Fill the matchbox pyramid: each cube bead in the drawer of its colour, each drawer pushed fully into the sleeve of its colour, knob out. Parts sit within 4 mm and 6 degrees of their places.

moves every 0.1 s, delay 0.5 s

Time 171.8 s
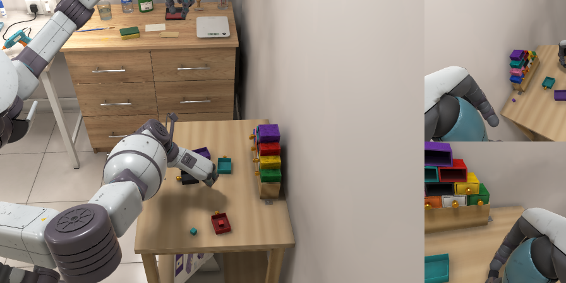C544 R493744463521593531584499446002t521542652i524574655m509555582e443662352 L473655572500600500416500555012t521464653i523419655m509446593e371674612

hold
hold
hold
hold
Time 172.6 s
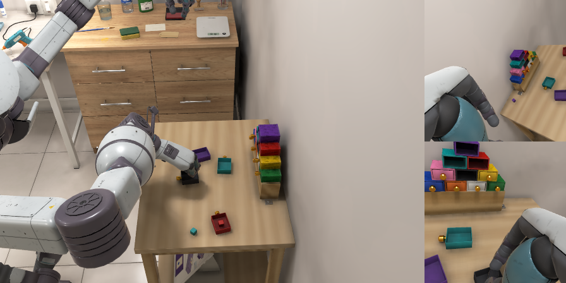C544 R481745473518593532587500451002t521542652i524574655m509555582e446661359 L473655572500600500416500555012t521464653i523419655m509446593e371674612

R500510499t500501500i500499500
R500508500t500499500i500501500m500500501
Rm500500501
R500501500t500499500i500501500
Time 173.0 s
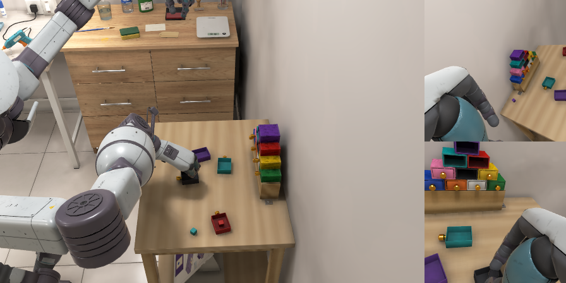C544 R481746473518593532587500452002t521542652i524574655m509555582e446661359 L473655572500600500416500555012t521464653i523419655m509446593e371674612

Ri500501500
hold
hold
hold
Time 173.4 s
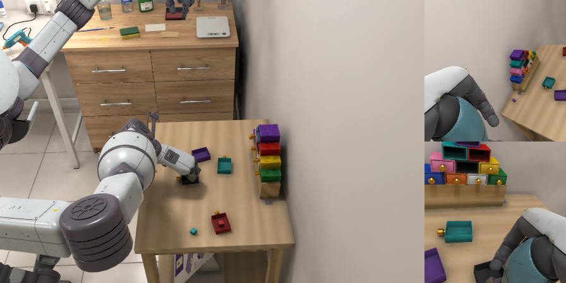C544 R481750473518593532588500452003t521541653i524575655m509555581e447664359 L473655572500600500416500555012t521464653i523419655m509446593e371674612

Rt500499500i500501500m500500503
hold
Rt500498500i499501500
Ri499501500m500500503
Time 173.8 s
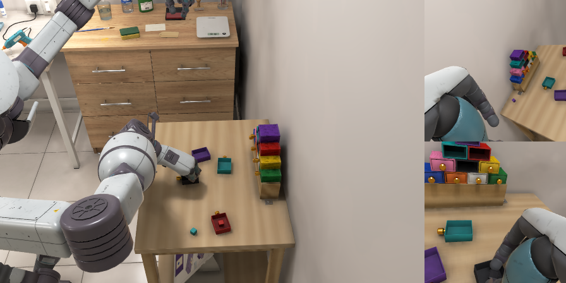C544 R481750473518593532588500452005t521540653i524576655m509555582e447665359 L473655572500600500416500555012t521464653i523419655m509446593e371674612

Rt500500501i500499500m499500508
R500501500500501499500t500503501i500496500
R500502500
R500502500500502500500t500501500i500499500
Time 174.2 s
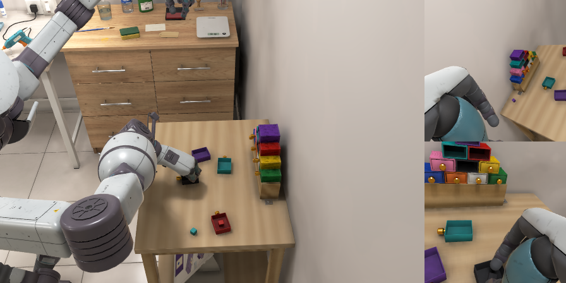C544 R481750473518593532588500452005t521540653i524577655m509555584e447665359 L473655572500600500416500555012t521464653i523419655m509446593e371674612

R500501500500502500500t500502499i500499499m500500499
R500500500500502500500t500502499m500500498
R500500500500499500500i500499500m500500497e499496500
R500500500500490500500e495497488
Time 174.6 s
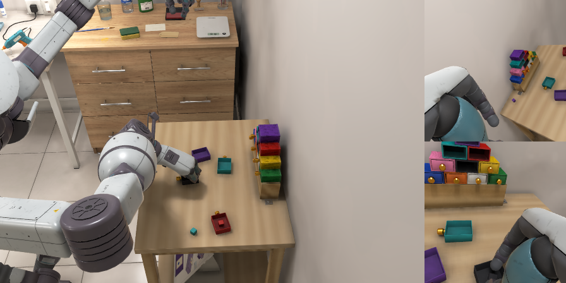C544 R481750473518593532588499452005t521540653i524576655m508554591e447665359 L473655572500600500416500555012t521464653i523419655m509446593e371674612

R501500499500480500500
R503500498500471501500t500501500i500499500e486505461
R504499499501464501500e482504458
R503499499501466500500e483503464
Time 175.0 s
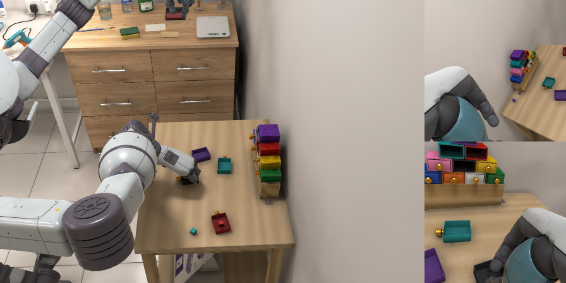C544 R481751473519593532587499450002t521542653i524573654m508555592e447665360 L473655572500600500416500555012t521464653i523419655m509446593e371674612

R502500499501473500500
R502499500501485500500
hold
R499500500501499500500
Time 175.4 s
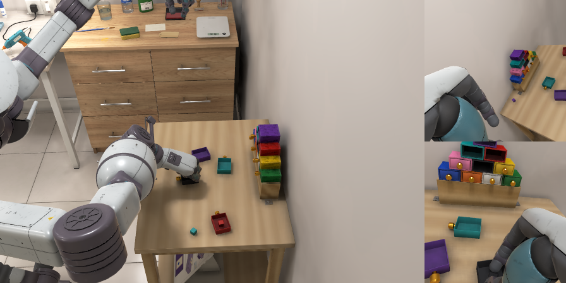C544 R481751473513593534594499467001t522543653i524573655m508555590e444665351 L473656572500600500416500555012t521464653i523419655m509446593e371674612

hold
hold
R500500500500498500500
R500500500500496500500e498497498
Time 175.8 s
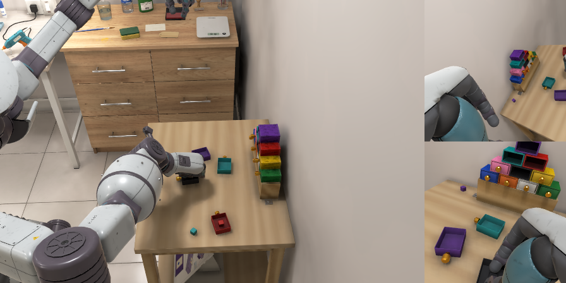C544 R481751473496593536599500511000t522543653i524573655m508555590e439666341 L473655572500600500416500555012t521464653i523419655m509446593e371674612

Re498496498
hold
hold
R500500500
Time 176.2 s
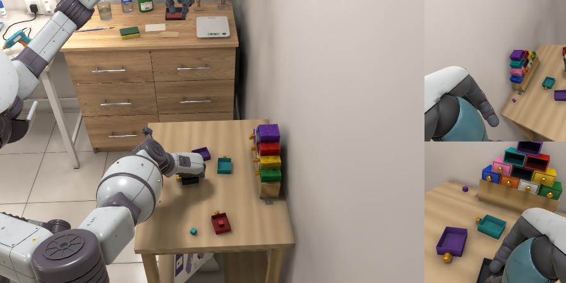C544 R481751473496593537599500512000t522543653i524572655m508555590e439666340 L473655572500600500416500555012t521464653i523419655m509446593e371674612

R500499500
R500493500500499500500
R500485500499498500500t500498500i500502500m500500502
R499482501497495499500t500495500i499506500
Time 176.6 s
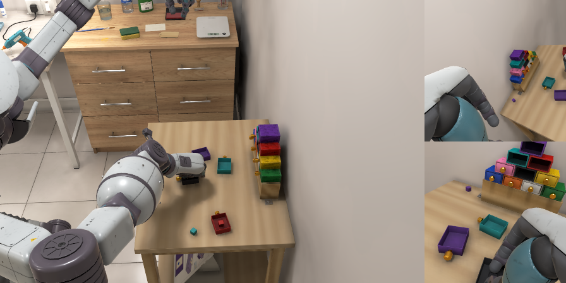C544 R481751473494593537599500515000t522543653i524572655m508555590e438665339 L473655572500600500416500555012t521464653i523419655m509446593e371674612

R497483501494490498500m500500502e497491500
R495490502490481496500m500500502e499496500
R494496502487474494500e499490504
R493500503486470491500e501495505
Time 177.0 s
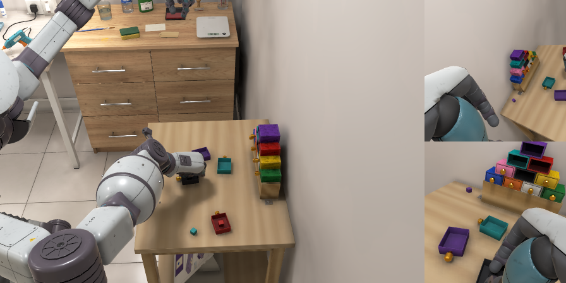C544 R481749473494593537599500516000t522544653i524572655m508555590e438665339 L473655572500600500416500555012t521464653i523419655m509446593e371674612

R492500503486469489500e502501503
R490501502487468487500e501500502
R490502501488468486500e498491501
R489502500490468485500e498500496
